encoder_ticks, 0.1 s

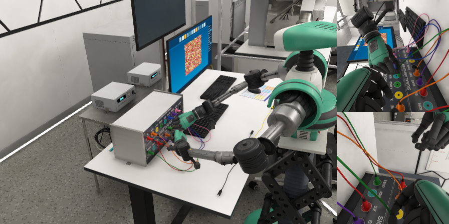R joints 65 21 -86 82 10 -25 -2, 604 83 143, 83 1 -56, 6 99 10, 0, tips 17 39 107, 19 52 108, 7 45 63, -11 43 56, -22 42 51. L joints 55 72 -78 96 -4 25 13, 546 242 167, 83 -21 -52, 10 97 -23, 8, tips 18 -30 106, 18 -64 108, 6 -43 74, -10 -40 66, -22 -39 60. Torso joints 346. Base. Camera -37 1357 1031, 41 -78 -48, -90 -43 -6
2784,2283,1065,2980,2166,1769,2020,0,17,39,107,19,52,108,7,45,63,-11,43,56,-22,42,51,2677,2868,1159,3141,1997,2331,2198,8,18,-30,106,18,-64,108,6,-43,74,-10,-40,66,-22,-39,60,346,0,0,2048

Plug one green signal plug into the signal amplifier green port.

2799,2279,1058,2973,2185,1767,2014,0,19,48,102,20,44,104,7,45,63,-11,43,55,-21,41,51,2729,2779,1128,3001,1957,2402,2277,8,18,-30,106,18,-64,109,6,-44,74,-10,-40,66,-21,-39,59,346,0,0,2048
